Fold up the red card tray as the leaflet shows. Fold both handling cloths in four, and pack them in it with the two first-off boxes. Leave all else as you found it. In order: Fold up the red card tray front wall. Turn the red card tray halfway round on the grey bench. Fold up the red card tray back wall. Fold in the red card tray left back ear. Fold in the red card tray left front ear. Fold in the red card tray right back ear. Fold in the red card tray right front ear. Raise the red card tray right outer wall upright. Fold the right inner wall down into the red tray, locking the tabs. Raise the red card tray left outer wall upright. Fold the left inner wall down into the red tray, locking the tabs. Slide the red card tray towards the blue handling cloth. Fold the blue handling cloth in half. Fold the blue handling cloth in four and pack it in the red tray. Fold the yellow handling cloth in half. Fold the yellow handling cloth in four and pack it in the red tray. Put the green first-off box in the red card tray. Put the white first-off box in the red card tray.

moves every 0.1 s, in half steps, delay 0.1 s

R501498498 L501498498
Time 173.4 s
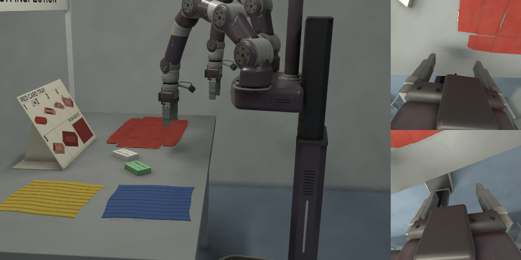C515 R521601768500600500524500597094e537477755 L474617710500600499524501597094e500500684

B501497501
B504490502
B507481504
B511470506
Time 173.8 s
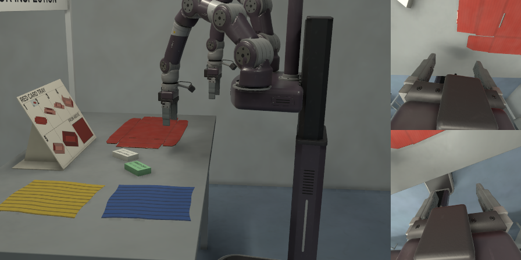C515 R520601770500600500523500597094e536477757 L474617711500600500524500597094e500500685

B515461508
B518453509
B520447511
B522442512
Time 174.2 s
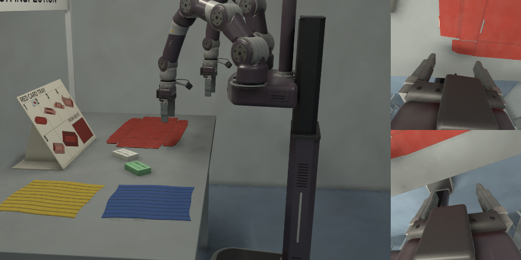C515 R516601788500600500521500598094e533477773 L471617728500600499522500598094e497500700

B524438513
B525437513
B525435513
B524437513
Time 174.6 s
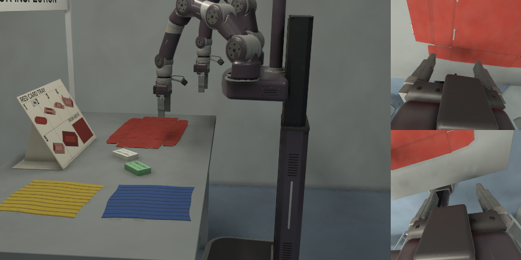C515 R508601814500600500517500599094e526477799 L465617752500600499518501598094e493500725

B523440512
B522444511
B519450510
B516458509
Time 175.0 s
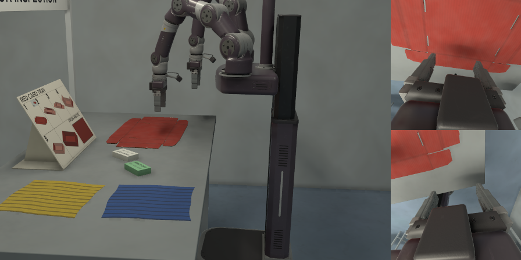C515 R500601839500600500513500599094e518477824 L459617776501600499514501599094e488500750

B513466507
B510475506
B506484504
hold
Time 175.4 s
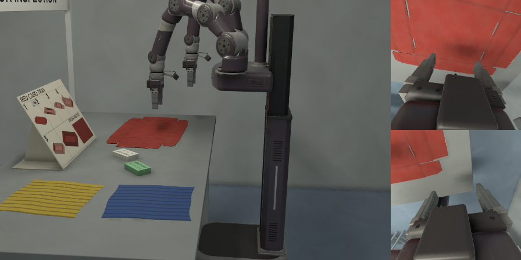C515 R495601852500600500511500599094e512477839 L455617788501600499512501599094e484500764

hold
hold
hold
hold
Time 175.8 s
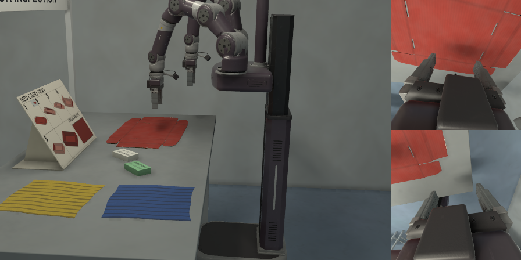C515 R495601852500600500511500599094e512477841 L455617787500600499512500599094e484500765

hold
hold
hold
R502498495 L502498496500502500460
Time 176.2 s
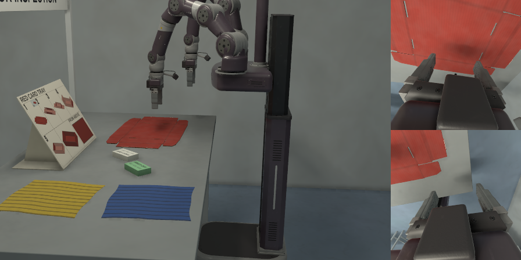C515 R494601852500600500511500599094e512477841 L455617788501600499512501599094e484500766

R498506486500492500500 L499502493502508501460
R496512476500482500500 L497508492505516504461
R493516466502478501500 L496510489505522504500
R493518462502476501500 L495510487505524504500
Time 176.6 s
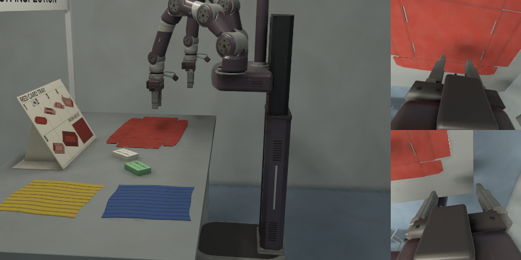C515 R494603849500600500503500600094e510478840 L454618787499600501520499598050e483501765

R492520459500474500500 L494512484506526505500
R492522459499472502500 L494512484506528505500
R492524455501470503500 L494512484506528505500
R493524453502470501500 L494514484506530505500
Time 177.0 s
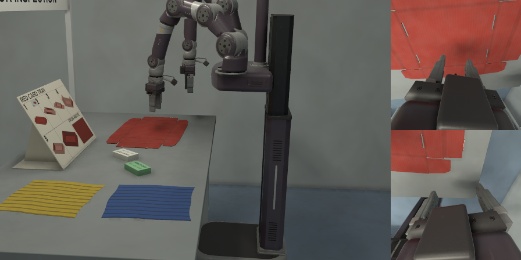C515 R492608841499600500483499599094e504481836 L453621784497600506540496592050e482502763

R491526452502468501500 L494514484507532508500
R490528449502466501500 L495514482507534508500
R490528449504466502500 L495514482508534506500
R491530448504466502500 L493516481508534506500
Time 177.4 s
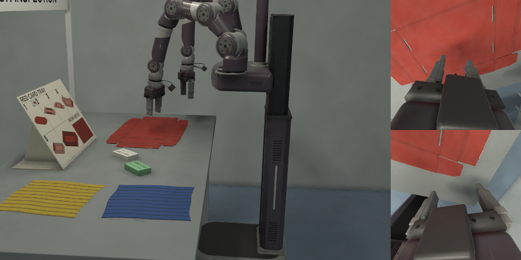C515 R489614831499600500460499592094e501487829 L452625781494599512560493580050e480504760

R491530448504466502500e503534455 L495516482508536506500e500514485
R490530445501464503500 L495516482507538508500
R489530447499464502500 L492516483506536507500
R488530449499464502500 L492516483506536505500
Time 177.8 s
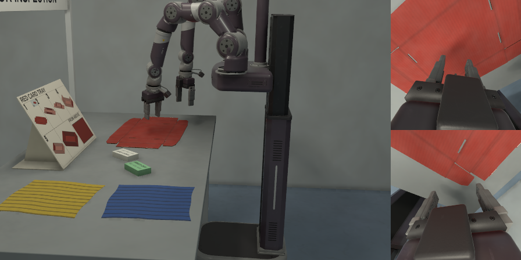C515 R486620819497600502438497578094e502494819 L450628778494598520579492561050e479508754

R488528449499464502500 L495514482508536506500
R490528449500466500500 L497514483508536506500
R490526449502466501500 L497516483508534506500
R489526451501466503500 L494516484507534508500
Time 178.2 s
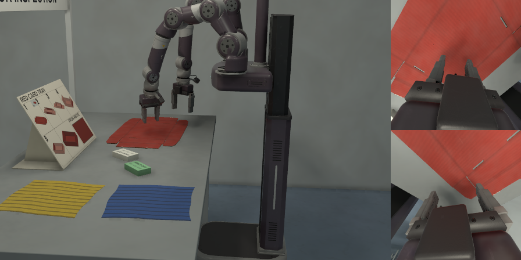C515 R484627808497600502420497559094e499500811 L448632774497596527592493538050e480514748

R490526454499468502500 L496514485506532507500
R490526454499468502500 L498512486506530505500
R489524456499470502500 L496514485506530505500
R490522458500472500500 L495512487506528505500
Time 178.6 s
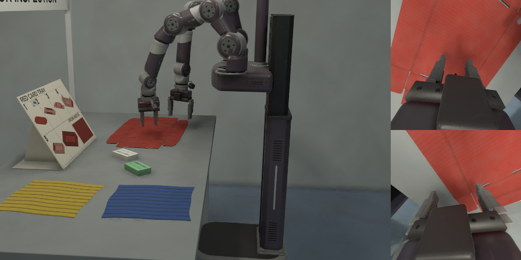C515 R481633798496600502408495538094e498507803 L447635771499595532599496515050e480519743

R491522461500474500500 L497510488506526505500
R494520464499474502500 L499512488505524504500
R493518466499476502500 L499510488505524504500
R495514472499480502500 L498508490505520504500
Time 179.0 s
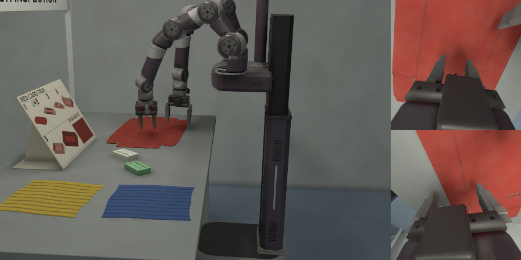C515 R479638790495600501402495519094e496512796 L446638768503593536600498495050e479524739

R497508483 L500504496503510503500
R502502496500496500500
hold
hold
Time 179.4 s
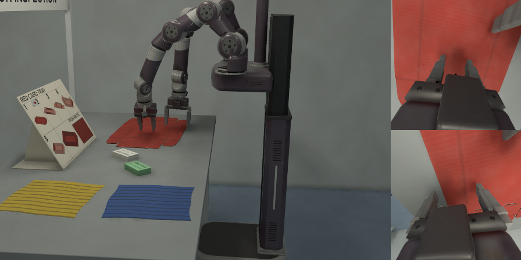C515 R478639787495600501401495512094e495514793 L446639767504593538599500488050e478526738

hold
hold
hold
L503496499
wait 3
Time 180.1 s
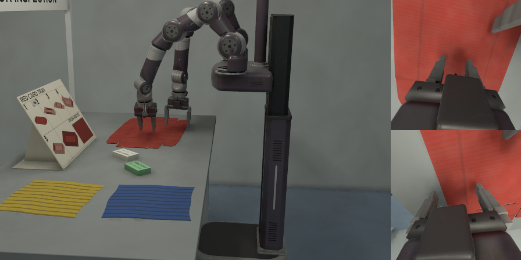C515 R478639787495600501401495512094e495514793 L446639767504593537599500488050e478526738

R502502501 L502502501
R502504501 L501506503500502500500
R499508502 L501510503
R499510502 L502510501
R501512503 L502510501
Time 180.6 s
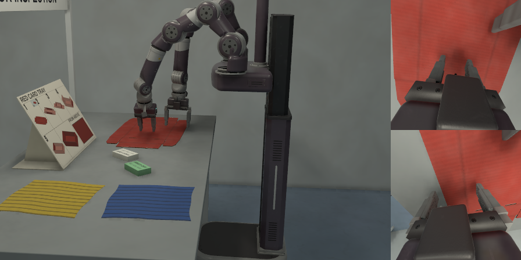C515 R478640787495600501401495512094e495515793 L446640768505593537599500487050e478527738

R499510502 L504512502498500499500
R499510502 L504512502
R499510502 L501510503
R500508500 L499508502
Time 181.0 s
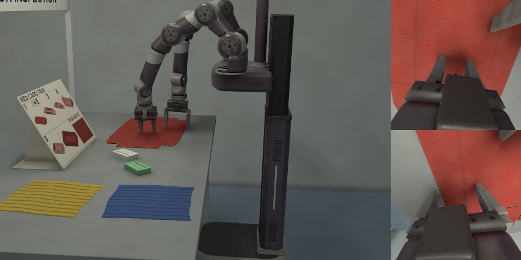C515 R478643787495600501401495512094e495518793 L446643768505593537599500487050e477530738

R500506500500502500500 L502508501
R499504502
R499502502
hold
